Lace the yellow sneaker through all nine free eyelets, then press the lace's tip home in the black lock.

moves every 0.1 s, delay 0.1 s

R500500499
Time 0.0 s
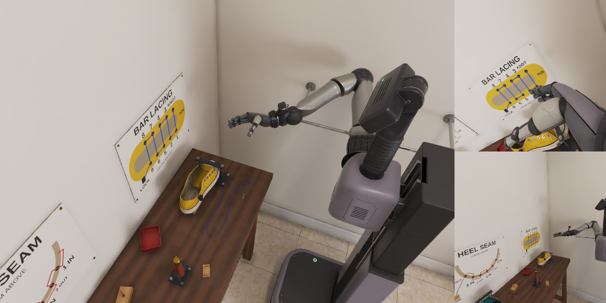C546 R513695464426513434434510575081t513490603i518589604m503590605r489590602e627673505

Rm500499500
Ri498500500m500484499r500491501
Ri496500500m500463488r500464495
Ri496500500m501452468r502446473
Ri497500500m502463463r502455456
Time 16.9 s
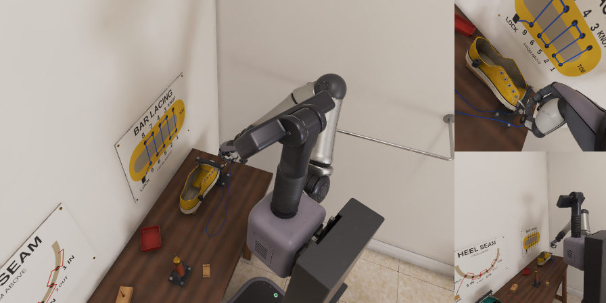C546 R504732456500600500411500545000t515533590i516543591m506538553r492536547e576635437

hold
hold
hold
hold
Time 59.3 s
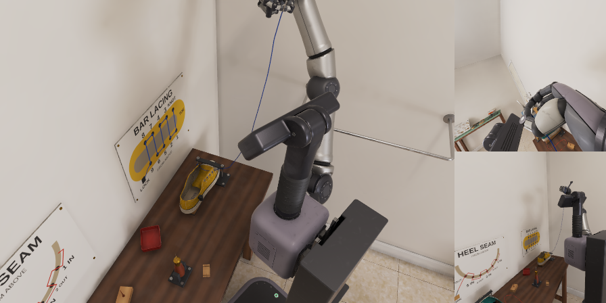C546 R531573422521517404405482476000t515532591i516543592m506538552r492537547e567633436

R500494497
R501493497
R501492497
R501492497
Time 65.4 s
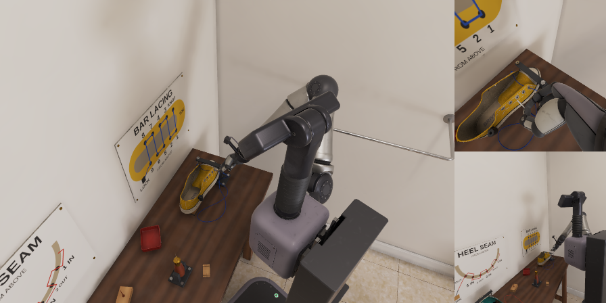C546 R495739449437569464509553584000t515532591i516543592m506538552r492537547e561635439

R506513505525507473500e417485449
R505513502524505475500e424497449
R504512501522504478500e435506455
R501511501517503483500
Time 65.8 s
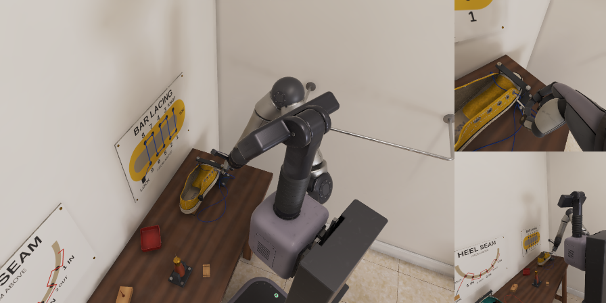C546 R498744452461592492529520594000t515532591i516543592m506538552r492537547e534632422

R497510501511502488500
R493509503506501493500
R492508503
R494505503
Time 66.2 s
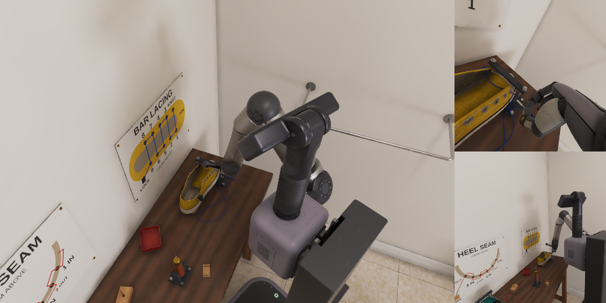C546 R497748454474597506533503594000t515532591i516543592m506538552r492537547e524636417

hold
hold
hold
hold
hold
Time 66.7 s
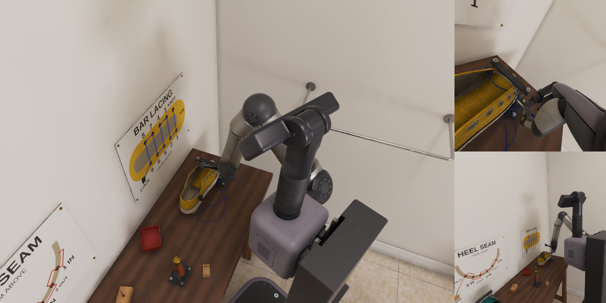C546 R496749454475597506533503594000t515532591i516543592m506538552r492537547e523637418

hold
R500499500
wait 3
R500499499
hold
hold
R500499500500500498500
R499499500499499495500e500500501
R497498499498498492500e503500506
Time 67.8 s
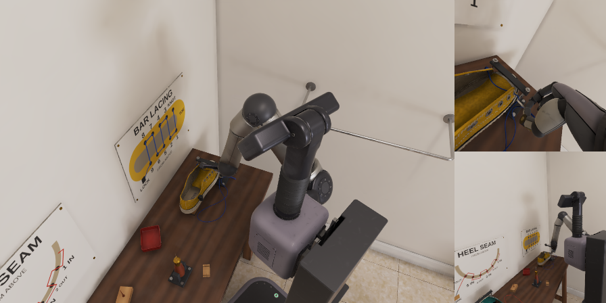C546 R497749455477597505533503594000t515532591i516543592m506538552r492537547e523637418

R496497499498498489500e504501510
R496497499497498488500
R496498499497498487500
R496498499497498488500
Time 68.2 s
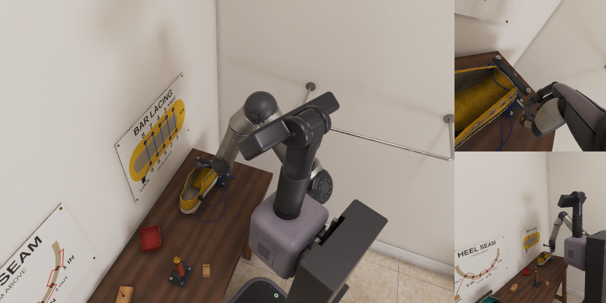C546 R496748454490600502531501595000t515532591i516543592m506538552r492537547e524638421

R495498499498498489500
R495498499499498491500
R495499500499498494500
R495500500499499496500
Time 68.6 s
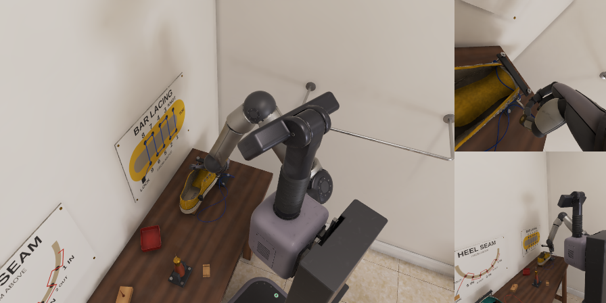C546 R494748454502600500528500596000t515532591i516543592m506538552r492537547e524639423

R494500501
R494500502500500500500
R494501501
R494501501501500502500
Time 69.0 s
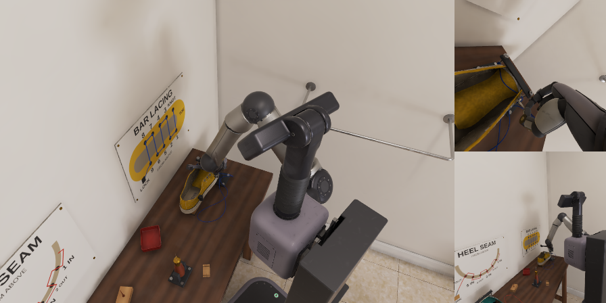C546 R493748455503600499528500596000t515532591i516543592m506538552r492537547e523640424

R494501501501500502500
R494501501501500503500
R494501501
R495501501500500502500
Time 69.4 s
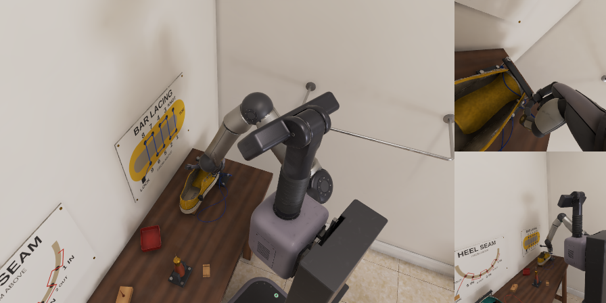C546 R490749456500600500528500596000t515532591i516543592m506538552r492537547e522641424

R495500501500500502500
R496500501
R498500500501500501500t502514492i503486489
hold
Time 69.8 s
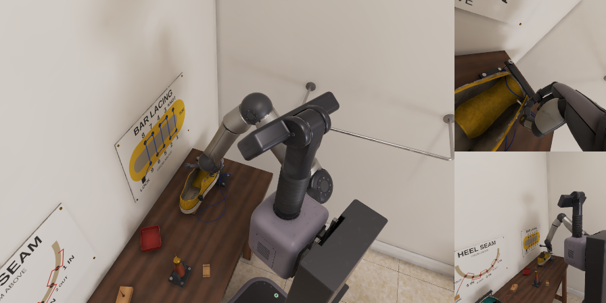C546 R489749456498600500528500596000t515532591i516543592m506538552r492537547e522641424

hold
hold
Rt501511495i502489492
Rt501504498i501496497
Rt500499500i500501500
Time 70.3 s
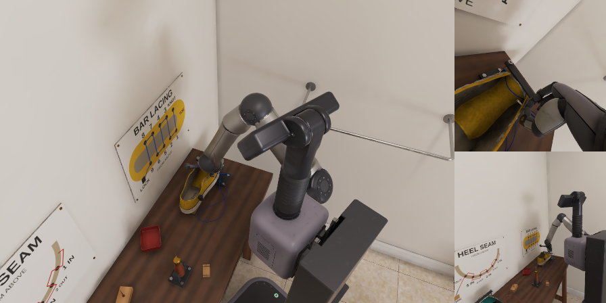C546 R489749456498600501528500596000t515532591i516543592m506538552r492537547e522641424

Rt500497500i500502500
Rt500496500i499504500
Rt500493500i499508500m500500502r500499501
Rt500495500i499509500m500499505r500499504
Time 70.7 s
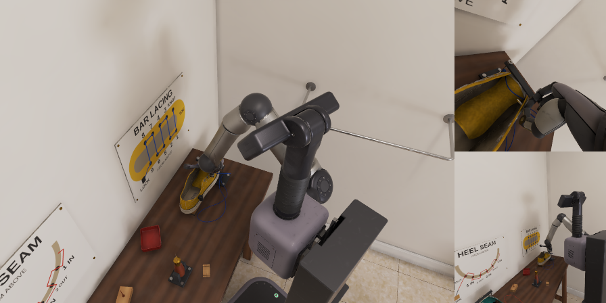C546 R489749456498600501528500596000t515530591i516545592m506538552r492537547e522641424

Rt499497500i499506500m500498506
Rm500499506r500499504
Rm500500505r500499504
Rr500499504
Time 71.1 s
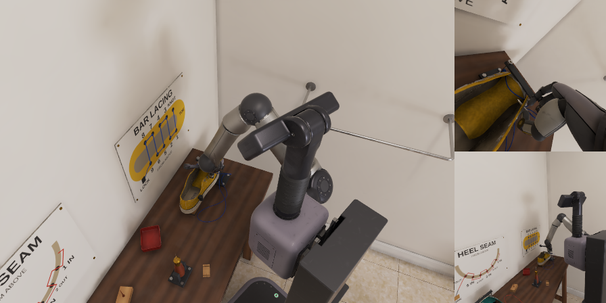C546 R489749456498600501528500596006t515526591i515553592m506536559r492535551e522641424

Rm499501502r500499504
hold
Rm500500501
Rm500500501
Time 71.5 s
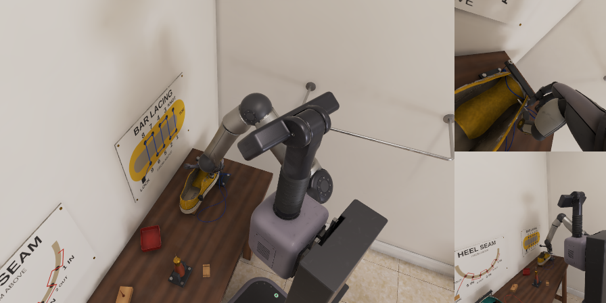C546 R489749456498600501528500596006t514526591i515553592m505537562r492534555e522641424

R502500499500503501500
R505501498500506501500
R507502498500508501500
R507502498500508501500
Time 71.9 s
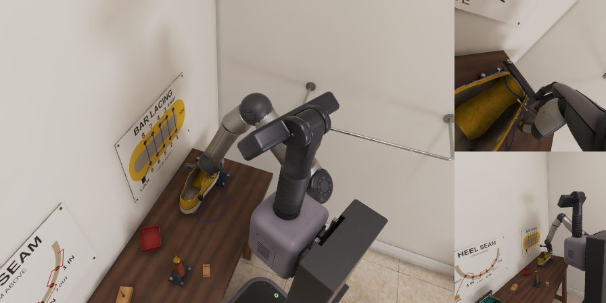C546 R490749456497600501532500595006t514526591i515553592m505536562r492534556e521642424

hold
R502500498
hold
Rt500504500i500496500
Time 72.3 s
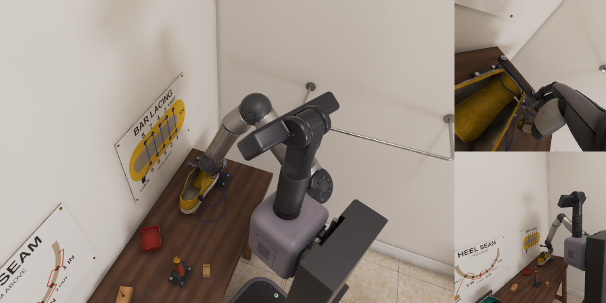C546 R491750455497600501538501593006t514526591i515553592m505536562r492534556e521642424

Rt500505500i500495500
Ri501495500
Rt500503500i501494500
Rt500503500i501495500
